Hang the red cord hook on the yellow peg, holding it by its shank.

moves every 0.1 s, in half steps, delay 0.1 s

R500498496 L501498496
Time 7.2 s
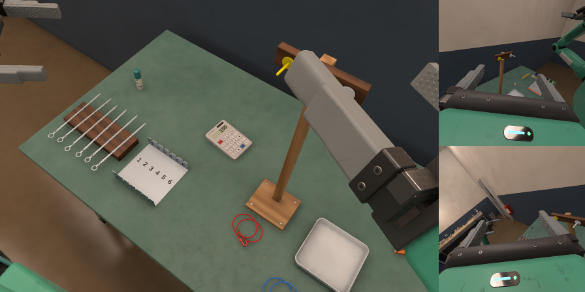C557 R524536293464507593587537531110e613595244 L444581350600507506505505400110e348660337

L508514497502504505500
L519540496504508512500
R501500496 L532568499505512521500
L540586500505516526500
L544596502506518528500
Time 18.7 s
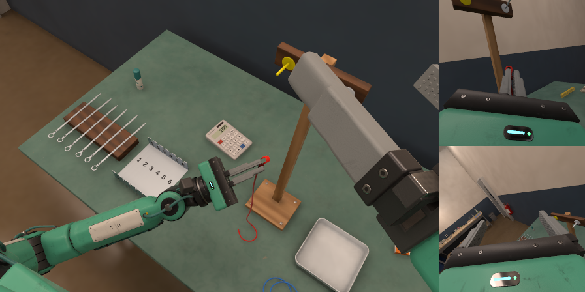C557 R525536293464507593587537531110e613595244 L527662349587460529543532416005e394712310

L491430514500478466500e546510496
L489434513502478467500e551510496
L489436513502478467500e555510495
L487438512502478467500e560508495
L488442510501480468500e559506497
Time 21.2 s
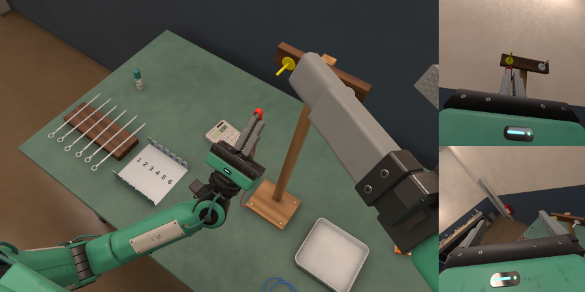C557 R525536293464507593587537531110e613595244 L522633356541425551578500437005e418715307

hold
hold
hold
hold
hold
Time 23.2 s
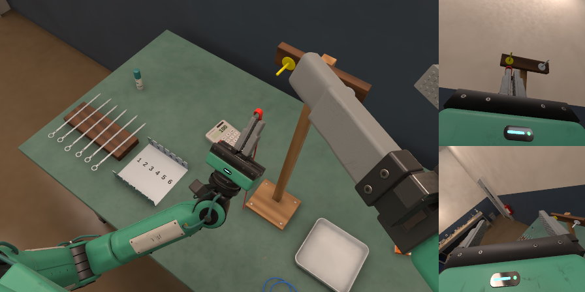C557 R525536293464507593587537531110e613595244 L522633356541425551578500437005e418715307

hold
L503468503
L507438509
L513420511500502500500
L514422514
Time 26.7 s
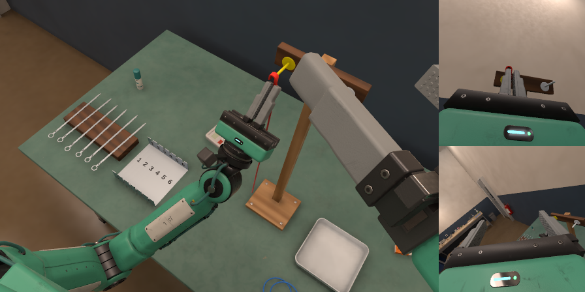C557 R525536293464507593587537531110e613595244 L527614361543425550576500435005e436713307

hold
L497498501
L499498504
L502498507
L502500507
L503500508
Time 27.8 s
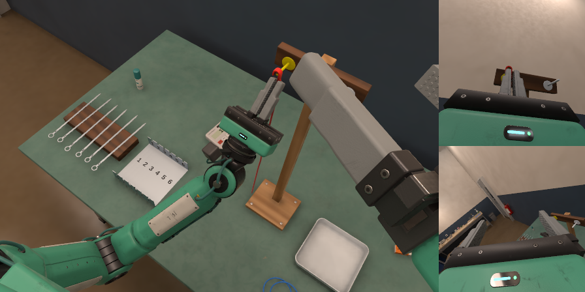C557 R525536293464507593587537531110e613595244 L529614364543425550576500435005e436712311

L504502506
L502500507
L501500509
L502500507
L503502508
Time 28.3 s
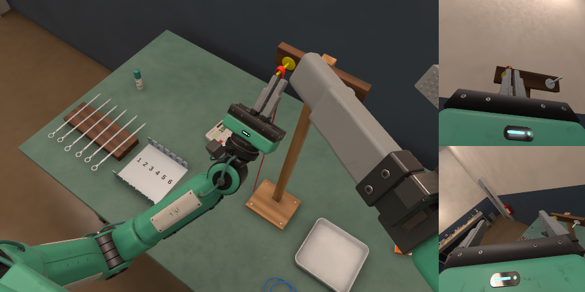C557 R525536293464507593587537531110e613595244 L531615366543425550576500435005e436711313

L503502508
L502502505
L499502502
L498502499
L496500499
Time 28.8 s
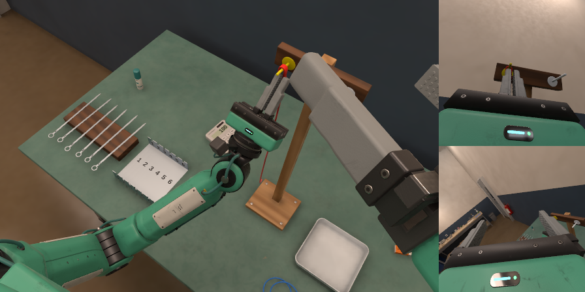C557 R525536293464507593587537531110e613595244 L532616368543425550576500435005e436710315

L496498499
hold
hold
hold
hold
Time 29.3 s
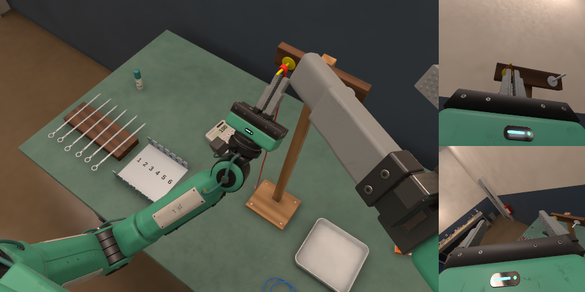C557 R525536293464507593587537531110e613595244 L532616368543425550576500435005e436710315

hold
hold
hold
hold
hold
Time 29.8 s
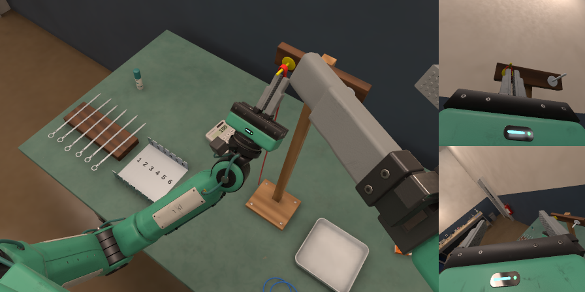C557 R525536293464507593587537531110e613595244 L532616368543425550576500435005e436710315

hold
hold
hold
hold
hold
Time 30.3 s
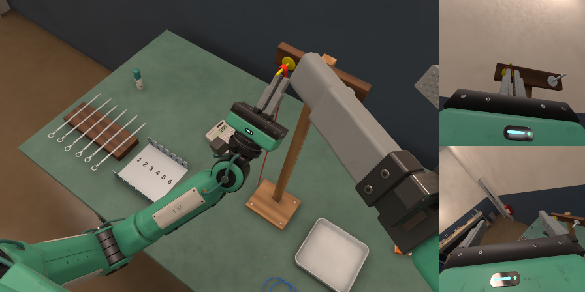C557 R525536293464507593587537531110e613595244 L532616368543425550576500435005e436710315

hold
hold
hold
hold
hold
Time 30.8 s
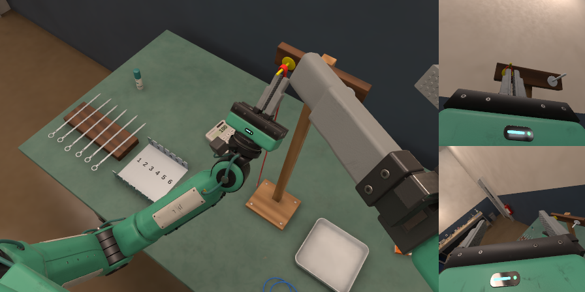C557 R525536293464507593587537531110e613595244 L532616368543425550576500435005e436710315

hold
hold
L496498499500500500528
hold
hold
hold
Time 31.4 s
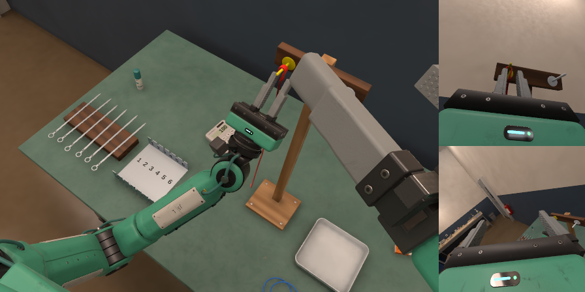C557 R525536293464507593587537531110e613595244 L532616368543425550576500435033e436710314

L490500492500500500517
L482506480
L472512466
L464516454
L458522448
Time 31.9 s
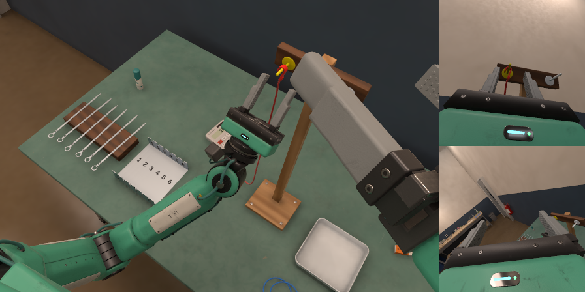C557 R525536293464507593587537531110e613595244 L529618363543425550576500435050e432713309

L456530447
L460534453
L469534464
L479526477
hold
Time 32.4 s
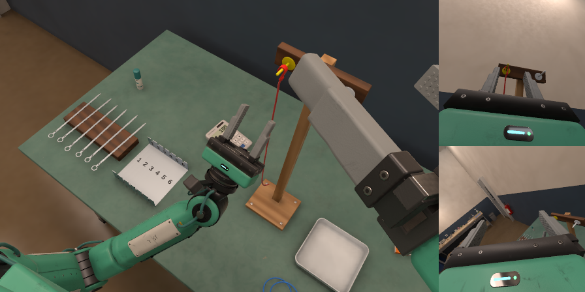C557 R525536293464507593587537531110e613595244 L519627351543425550576500435050e419717303

hold
L498498499
hold
hold
hold
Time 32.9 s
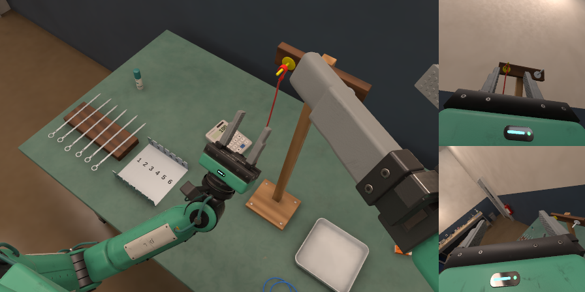C557 R525536293464507593587537531110e613595244 L519627351543425550576500435050e418717303

hold
hold
hold
hold
hold
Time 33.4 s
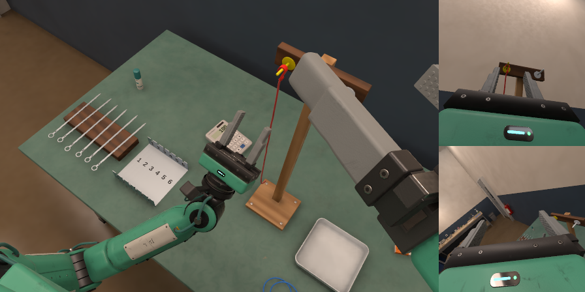C557 R525536293464507593587537531110e613595244 L519627351543425550576500435050e418717303

hold
hold
hold
hold
hold
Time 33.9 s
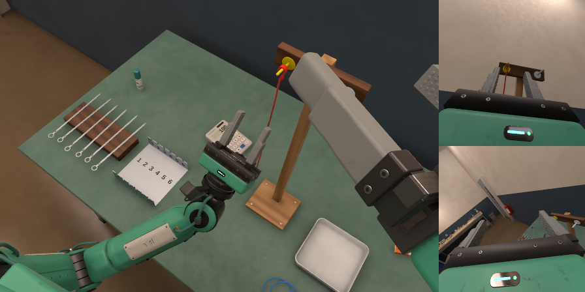C557 R525536293464507593587537531110e613595244 L519627351543425550576500435050e418717303

hold
hold
hold
hold
hold
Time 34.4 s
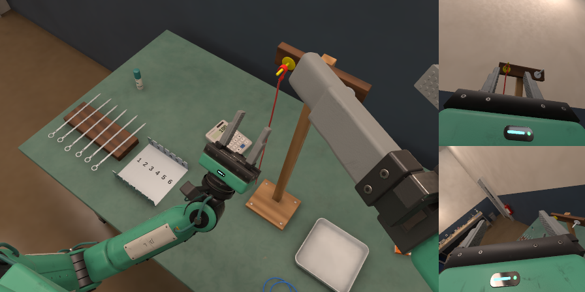C557 R525536293464507593587537531110e613595244 L519627351543425550576500435050e418717303

hold
hold
hold
hold
hold
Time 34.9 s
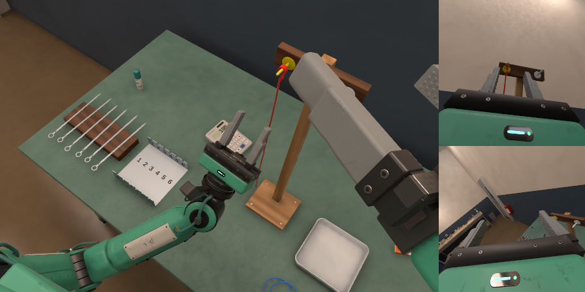C557 R525536293464507593587537531110e613595244 L519627351543425550576500435050e418717303

hold
hold
hold
hold
hold
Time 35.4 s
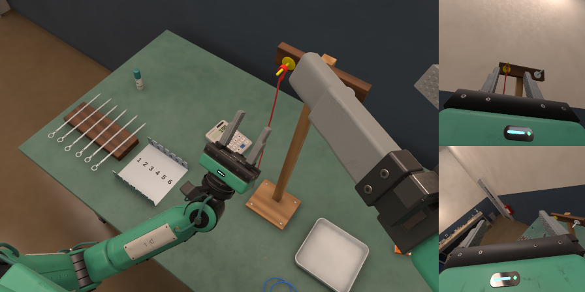C557 R525536293464507593587537531110e613595244 L519627351543425550576500435050e418717303

done
